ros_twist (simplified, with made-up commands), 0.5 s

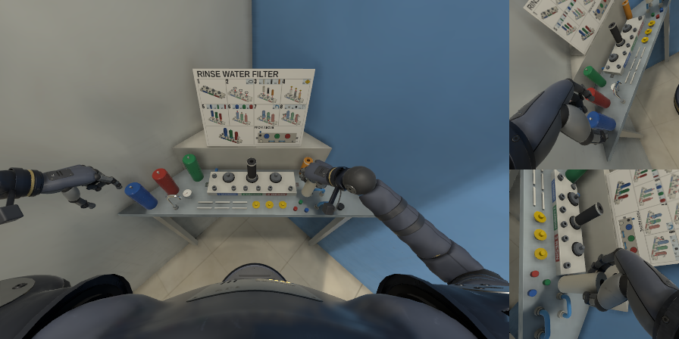R 454 -219 181, 26 -22 -94, 65 76 0, 33, tips 15 22 124, 24 70 125, 7 70 125, -10 42 56, -22 42 51. L 348 444 282, 0 0 -100, -78 62 0, 43, tips 15 -8 125, 15 -86 126, 6 -44 74, -10 -40 66, -21 -39 60. Base. Head 0 55. Camera 122 0 737, 57 0 -82, 0 -100 0

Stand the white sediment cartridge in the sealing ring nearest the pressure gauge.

right_twist: {linear: {x: 0.002, y: 0.246, z: 0.000}, angular: {x: 0.00, y: 0.00, z: 0.00}}
right_gripper: {position: 0.018}
right_thumb: {thumb_x: 0.000, thumb_y: 0.000, thumb_z: 0.000}
right_index: {index_x: 0.000, index_y: 0.000, index_z: 0.000}
right_middle: {middle_x: 0.000, middle_y: 0.000, middle_z: 0.000}
right_ring: {ring_x: 0.000, ring_y: 0.000, ring_z: 0.000}
right_little: {little_x: 0.000, little_y: 0.000, little_z: 0.000}
left_twist: {linear: {x: 0.000, y: 0.000, z: 0.000}, angular: {x: 0.00, y: 0.00, z: 0.00}}
left_gripper: {position: 0.042}
left_thumb: {thumb_x: 0.000, thumb_y: 0.000, thumb_z: 0.000}
left_index: {index_x: 0.000, index_y: 0.000, index_z: 0.000}
left_middle: {middle_x: 0.000, middle_y: 0.000, middle_z: 0.000}
left_ring: {ring_x: 0.000, ring_y: 0.000, ring_z: 0.000}
left_little: {little_x: 0.000, little_y: 0.000, little_z: 0.000}
cmd_vel: {linear: {x: 0.000, y: 0.000}, angular: {z: 0.000}}
head: {pan: 0.00, tilt: 0.00}
